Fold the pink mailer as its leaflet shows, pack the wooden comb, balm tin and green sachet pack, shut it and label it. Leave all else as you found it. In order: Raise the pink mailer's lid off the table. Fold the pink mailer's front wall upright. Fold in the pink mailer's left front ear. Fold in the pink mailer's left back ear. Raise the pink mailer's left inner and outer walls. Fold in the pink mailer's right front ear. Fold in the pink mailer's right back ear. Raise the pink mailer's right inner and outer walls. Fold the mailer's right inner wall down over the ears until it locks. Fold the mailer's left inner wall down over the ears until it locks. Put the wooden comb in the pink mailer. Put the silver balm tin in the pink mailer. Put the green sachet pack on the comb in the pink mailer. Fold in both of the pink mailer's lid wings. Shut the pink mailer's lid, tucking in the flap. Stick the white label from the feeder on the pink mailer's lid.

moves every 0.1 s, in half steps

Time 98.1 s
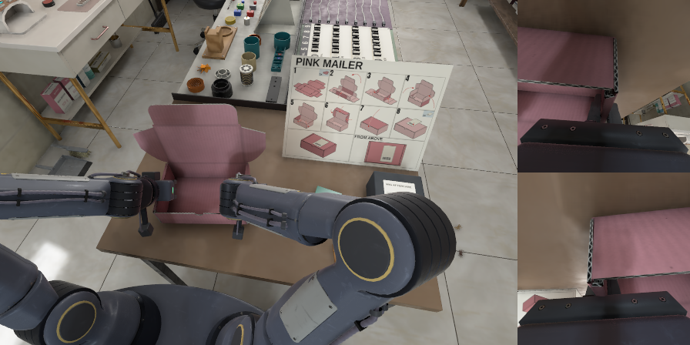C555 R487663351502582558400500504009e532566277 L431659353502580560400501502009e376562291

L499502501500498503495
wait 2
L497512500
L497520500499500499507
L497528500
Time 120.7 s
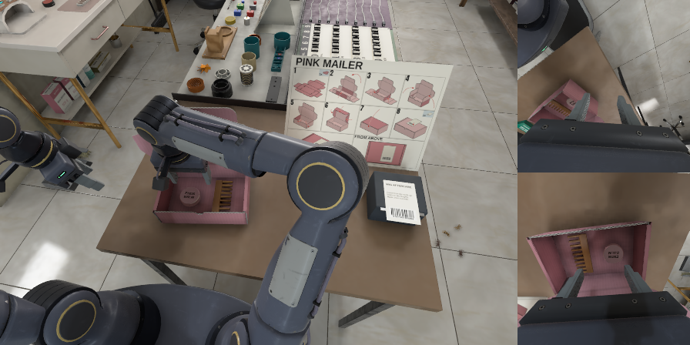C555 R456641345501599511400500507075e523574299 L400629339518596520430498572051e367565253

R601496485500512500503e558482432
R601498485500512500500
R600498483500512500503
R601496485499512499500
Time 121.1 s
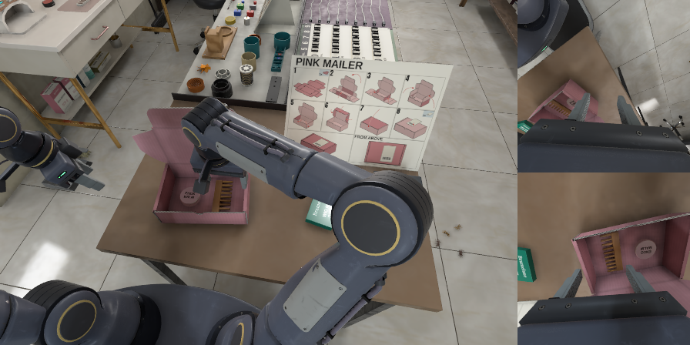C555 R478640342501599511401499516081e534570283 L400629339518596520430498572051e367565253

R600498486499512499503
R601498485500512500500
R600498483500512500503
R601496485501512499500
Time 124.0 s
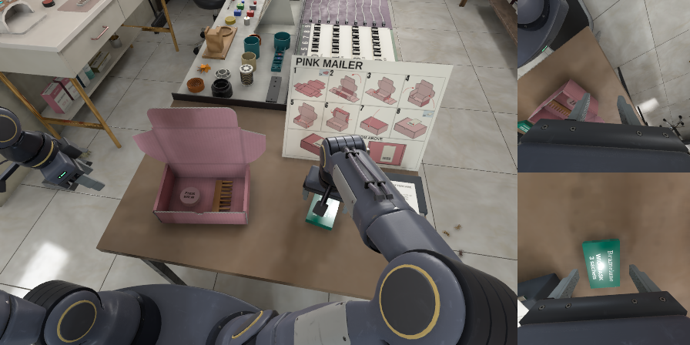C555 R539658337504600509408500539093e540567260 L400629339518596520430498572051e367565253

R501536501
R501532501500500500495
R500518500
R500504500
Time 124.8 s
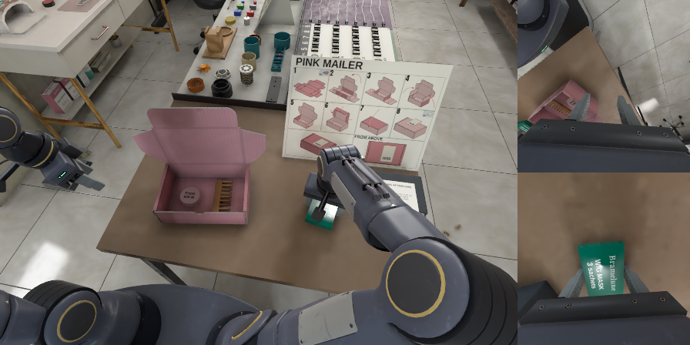C555 R539665337504599510408500539069e542569263 L400629339518596520430498572051e367565253

R501498499501500501497
R500494497
R499466496
R496436493500498500500
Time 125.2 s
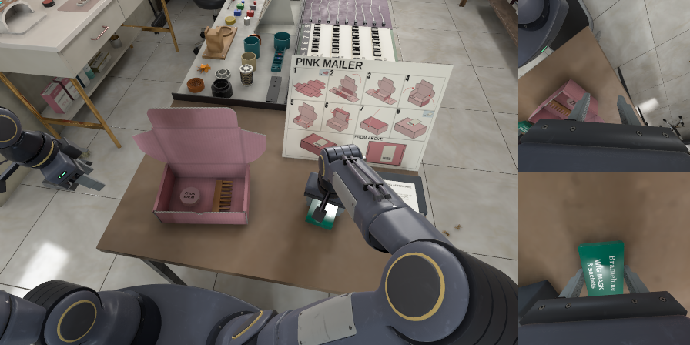C555 R539663337504599510408500539069e541568262 L400629339518596520430498572051e367565253

R495412491500494500500
R491408490500490500500
R469422495500488500500
R443440502500486500500
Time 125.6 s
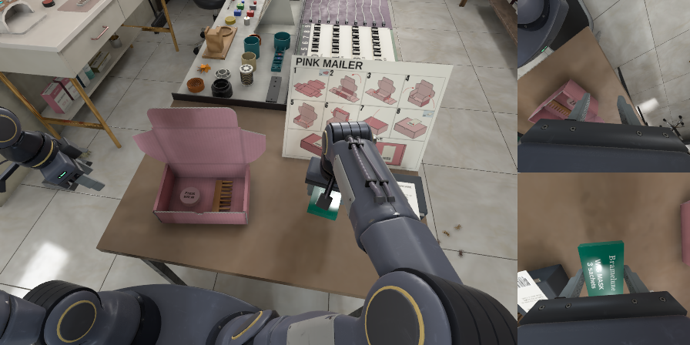C555 R536645336503599510405500533069e534564255 L400629339518596520430498572051e367565253

R422466508500486500500
R411488512500488500500
R407502513499488499500
R404504513500488500500
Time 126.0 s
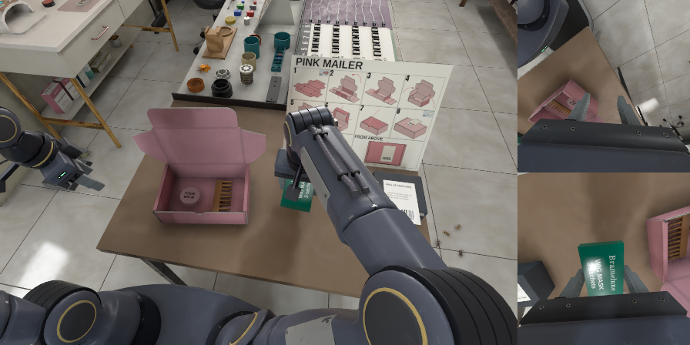C555 R518641338503599510403500523069e535564258 L400629339518596520430498572051e367565253

R406502514500488500500e521516551
R406500514500488500500e519518561
R406502514500488503500
R404502513500488503500
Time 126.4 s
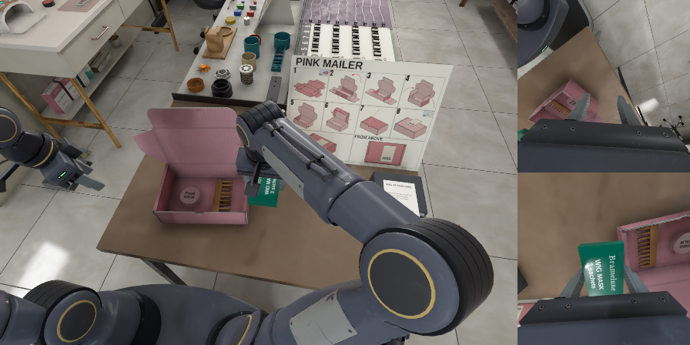C555 R497641341502599510401500515069e538568271 L400629339518596520430498572051e367565253

R403502514500488500500
R403500514500488500500
R409500515501488501500
R413500511501488501500e469518568
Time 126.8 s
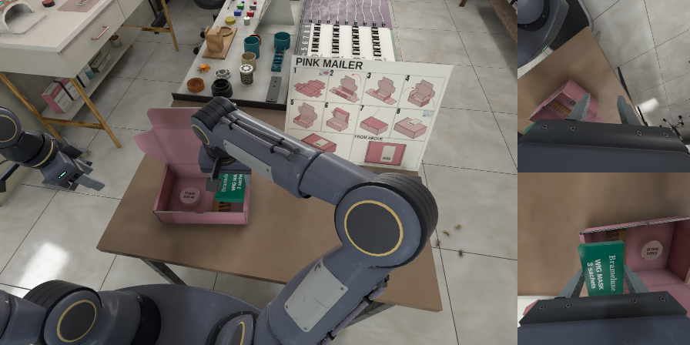C555 R477642345501599510400500506069e534571287 L400629339518596520430498572051e367565253

R446500505
R480500502
hold
hold
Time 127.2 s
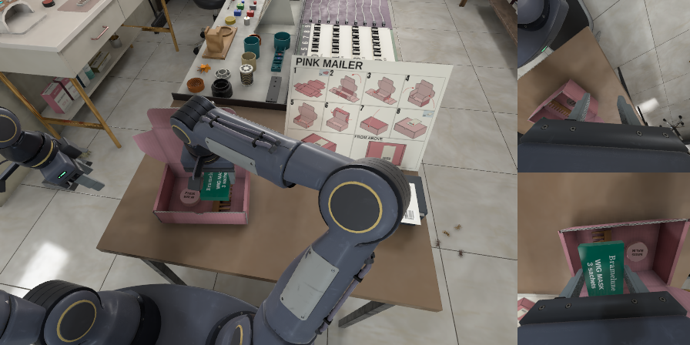C555 R469642346500599510400500503069e531573293 L400629339518596520430498572051e367565253

hold
hold
hold
R503498497
hold
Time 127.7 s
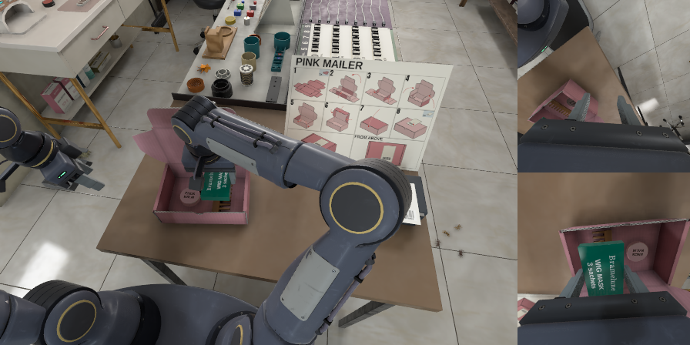C555 R470642346500599510400500503069e531573292 L400629339518596520430498572051e367565253

hold
hold
R499534499
R497568497
R500580497
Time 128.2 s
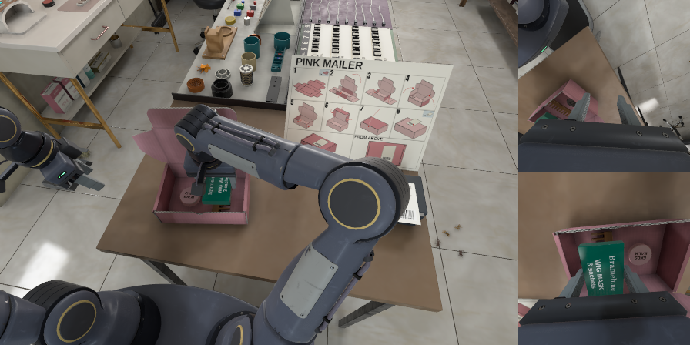C555 R470649346500599510400500503069e531574295 L400629339518596520430498572051e367565253

R500572497
R500552497e502516523
R500532497500500500514e503514516
R500512497
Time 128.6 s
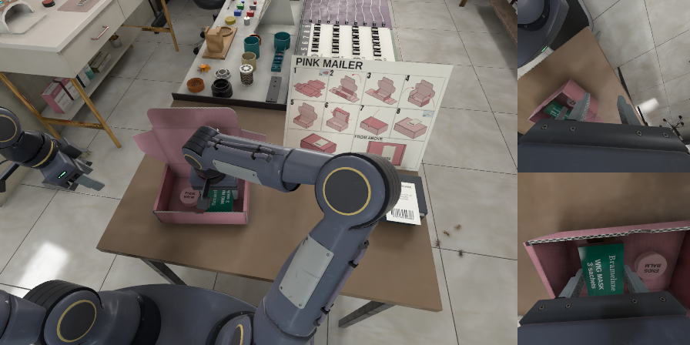C555 R469662346500599510400500503069e531577299 L400629339518596520430498572051e367565253

R500502497
hold
R501492499
R501458499
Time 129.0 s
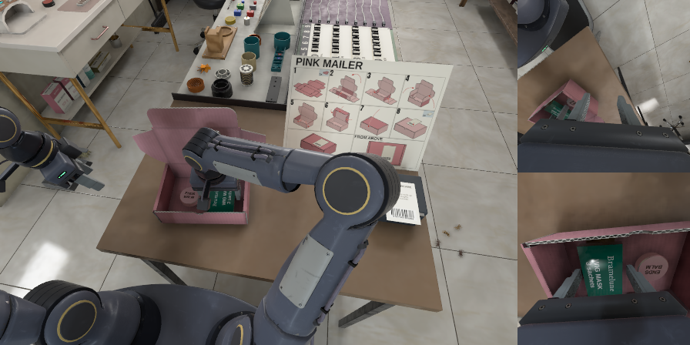C555 R469662346500599510400500503083e531577299 L400629339518596520430498572051e367565253

R501420499
R504402496503496500500
R512404495503488500493e509480462
R531420486503468500500e525486453
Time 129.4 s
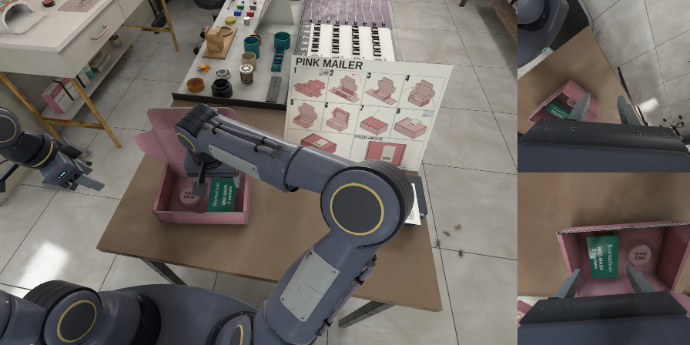C555 R471643345500599511400500499083e532572291 L400629339518596520430498572051e367565253

R549436480504450502486
R559448476507440502500
R561452475507436502490 L504494502500504500500
R559454479507436502500 L523478525499522501500
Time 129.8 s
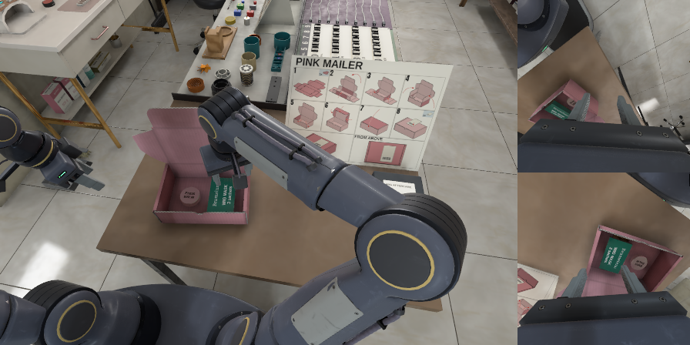C555 R482631341493599514409499459063e539569275 L400628340518596520431498572051e367565253

R553456487506438500494 L545462551500544503497
R546458507506438500500e520508477 L556454563500554503500
R540458523504436502496e532522517 L557452564500554500500
R530458546503436503500e536538559 L556452565500554500500
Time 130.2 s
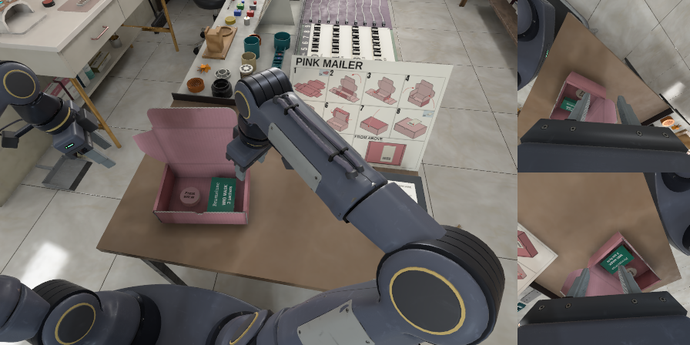C555 R492621342485598513438501422053e543570269 L411619352522597512461498592048e371562272

R519460561503438503495e529546587 L553456563499552501490
R517462570503438503500e517550603 L549480552499546501500
R514466573503440503489e501550603 L545508538500534500487
R506488561503448503500 L531538520501518499500
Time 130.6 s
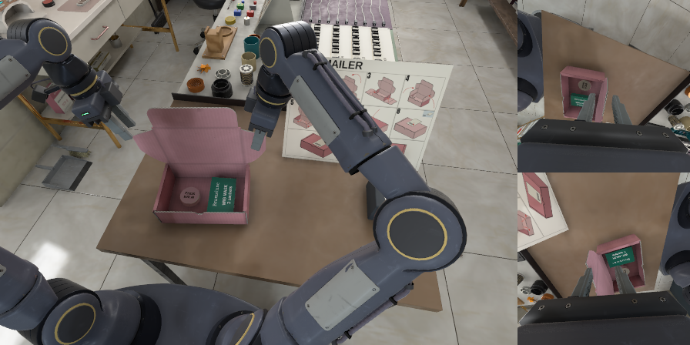C555 R497613357477597506479501402037e547580289 L422615364524597503494499600025e377562290

R497516545503462500487 L519554507501506499500
R490542522503480500500 L509538498
R487554506503494500476 L502512496501500501476
R490540498
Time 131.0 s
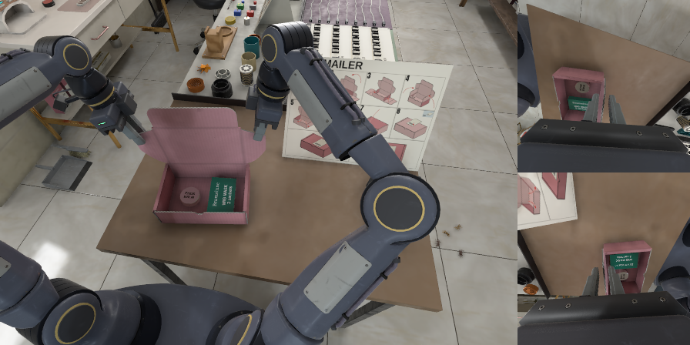C555 R495621363476597503497502400010e547586297 L424623365524597502497498600010e378562292

R496514498500500500500
hold
hold
hold
hold
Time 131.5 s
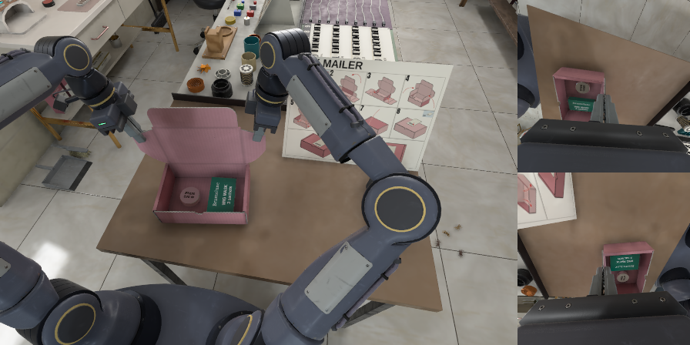C555 R495622363476597503497502400002e547586297 L424623365523597502497498600002e378562292

hold
L499496499
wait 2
R498504491500520500500 L499498493501480499500
R495504486500542500500 L501498486500460500500
R494504481499554499500e501476462 L502498482500448500500
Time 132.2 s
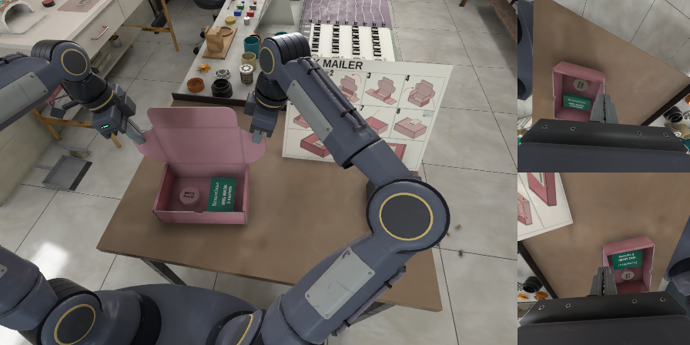C555 R495622362476597507478502403002e548584293 L424623363523597507478498598002e377562289

R494504481499556499500e495474464 L505498482500446500500
R491504481497560497500e489470464 L507498483499446501500
R490504482497560497500e482468468 L508498482499444501500
R487504482497562497500e478470472 L509498484499442501500
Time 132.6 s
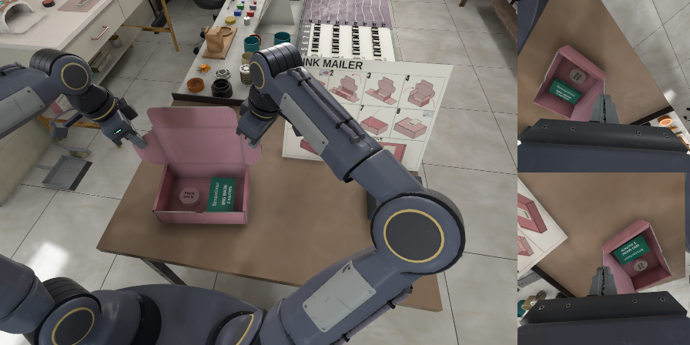C555 R493622358481597516439501421002e546578285 L426623360519597515441499580002e376561284

R485504484497564497500 L512498484499440501500
R484504485497564497500 L514498485499442501500
R484504485495564497500 L515498487497440503500
R482504486496564498500 L518500490497440503500
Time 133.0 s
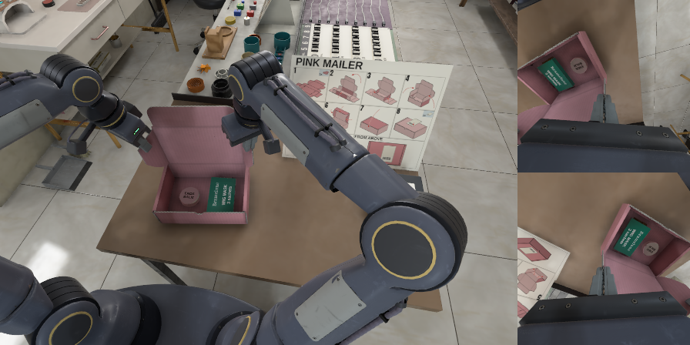C555 R490622356490597522410500457002e541572280 L429623357510597521412499547002e376561282

R481504488496564498500 L518500490497440500500
R482506489497560500500 L516500488499444499500
R484506488500554500500 L516500488501448499500
R487510485506546500500e488490492 L515502487507456499500
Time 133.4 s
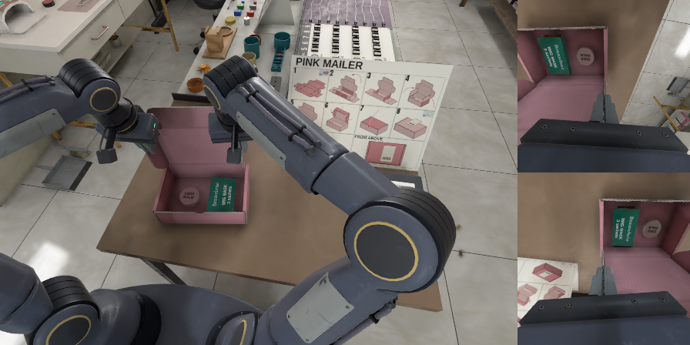C555 R486622354499597525400500496002e536569279 L432623356502597525400500508002e378560284

R488512481513538502500e493488474 L511506482513466496500
R494516473523522501500 L507510475524480497500
R498522467530508500500 L502516469531494499500
R499528466535502501500 L499522466536500498500
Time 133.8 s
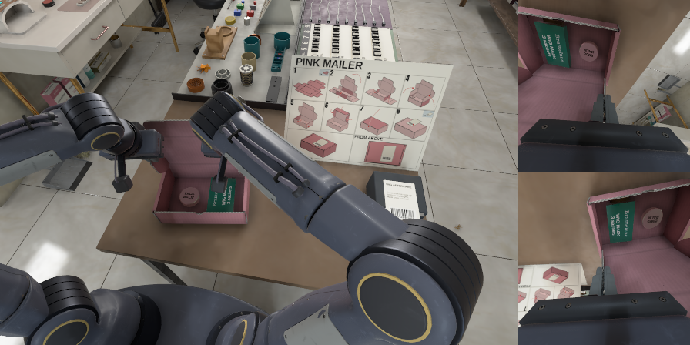C555 R484625349503589545400498509002e533565266 L433626351499590544400501496002e374561278

R501534465540502499500 L499528466540500497500
R502536466540502499500 L498530467541500498500
R502534469537502499500 L500530470537500499500
R503530473530500497500 L500526476530504500500
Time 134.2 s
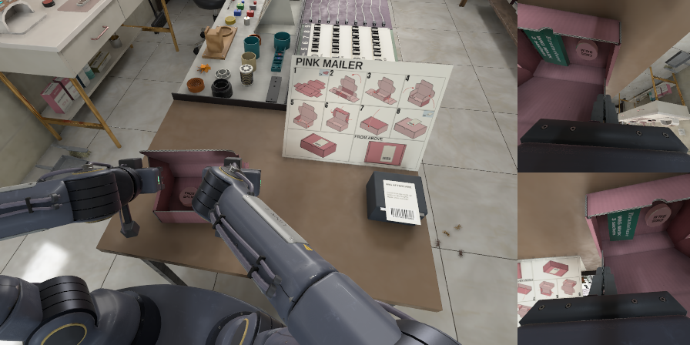C555 R484631343503571570400497508002e526561244 L433631344500571570400503497002e367563270

R504524480521496497500 L498520483523506501524
R503516489510498496500 L499512490
L500504497501502499500
hold
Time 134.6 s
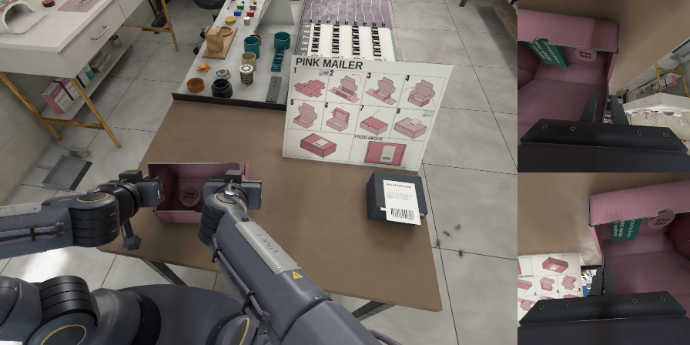C555 R485633341503565576400498505002e523561238 L433633342502565576400503501026e366563270

hold
hold
L499496496499500501500
L491476475497504503500
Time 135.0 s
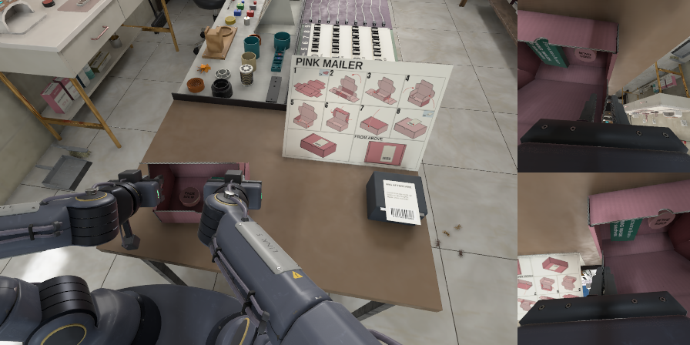C555 R485633341503565576400498505002e523561238 L433633341502566575400502501026e366563269

L483454457493510507516
L461454468482522510500
L443464490471534515528e430546458
L435470505465544518500e440542481
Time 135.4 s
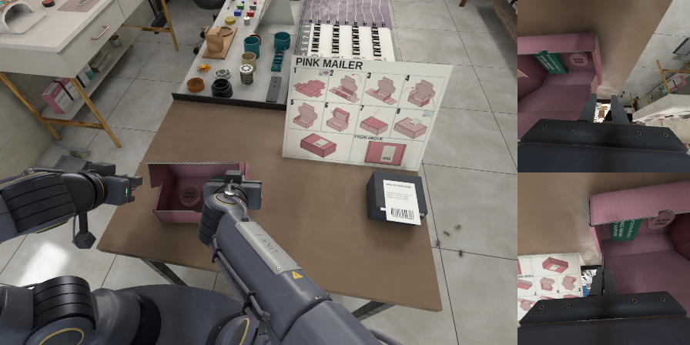C555 R484633341503565576400498505002e523561238 L423624336509577563402495520033e353571259

L439472506465550521536e462528496
L456478505469554522500
L481484503473558524514
L500488503477560523500
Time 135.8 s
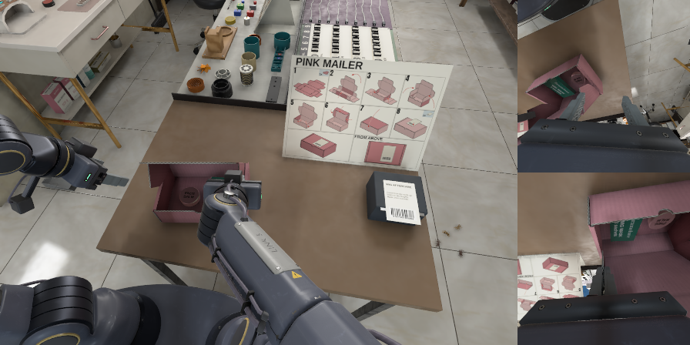C555 R484633341503565576400498505002e523561238 L415619337517591538420490559068e349574260

L510490502479562521507
L514492501479560521500
L515492502480560520506
L520492501480562520500
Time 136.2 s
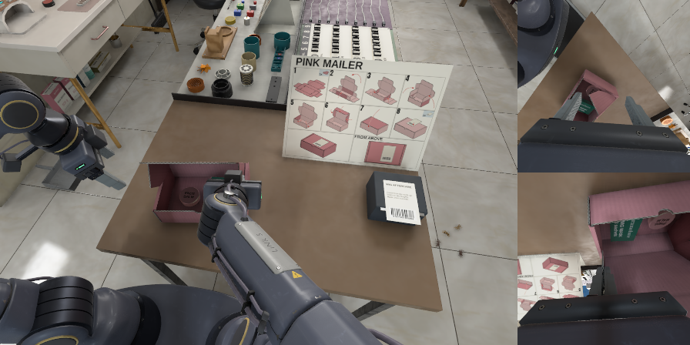C555 R484633341503565576400498505002e523561238 L418618338515598515456493589081e358567268

L523492501482564522504
L538494501483556520500
L560498498486544515500
L580502496491532511500
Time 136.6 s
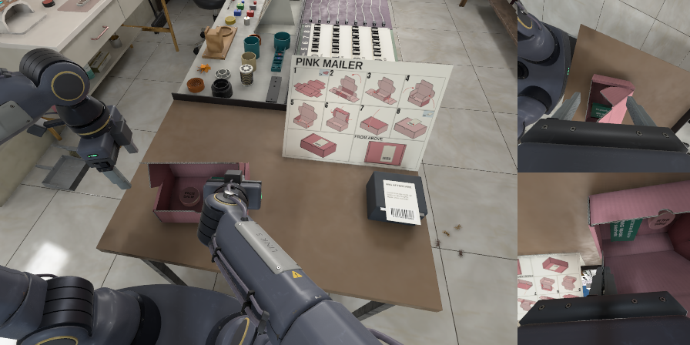C555 R484633341503565576400498505002e523561238 L429617338505600500493501600085e375560276

L590504495495518507500
L595506493497510505500
L598506493497508503500e581492522
L582510486499508501500
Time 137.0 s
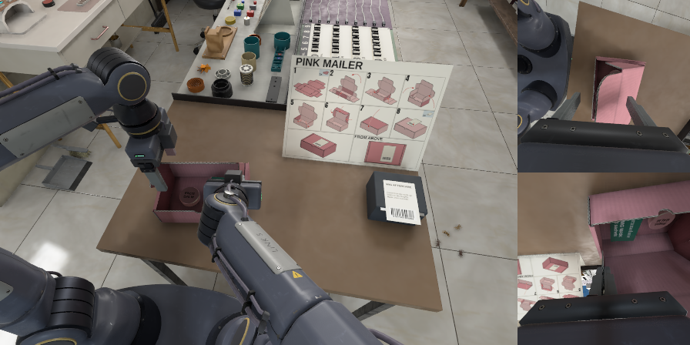C555 R484633341503565576400498505002e523561238 L449618336501600497501503600085e392558282

L552516477499506501500
L522516480
L509508489
hold
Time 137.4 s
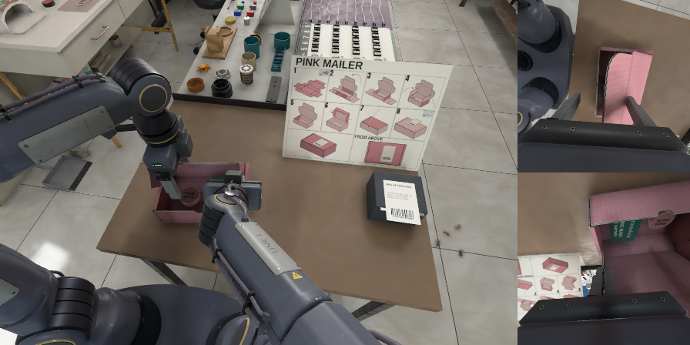C555 R485633341503565576400498505002e523561238 L454621334500600497503503600086e397557283

L500500497500500500500
L497500497
R499500499500500500500
hold
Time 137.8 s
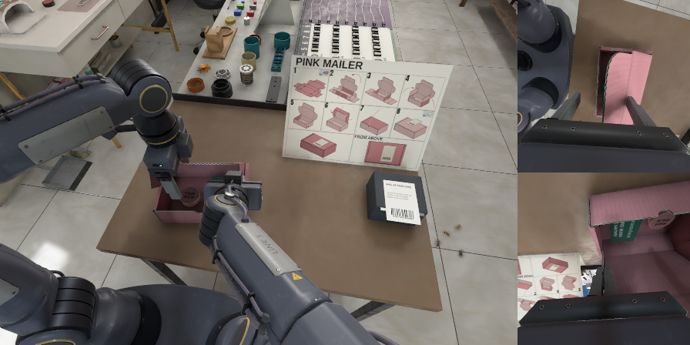C555 R485633341503564576400498505002e523561238 L454621333500600497503503600086e396557283

R500498500
L499500499
hold
hold
R499500499500502500524
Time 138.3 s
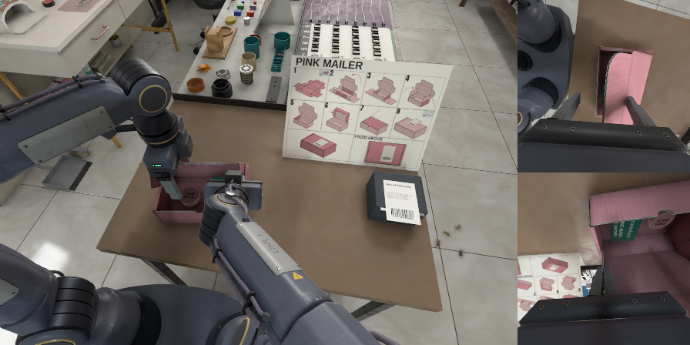C555 R485633341502565576400498505002e523561238 L454621334500600497503503600086e396557283

hold
hold
hold
hold
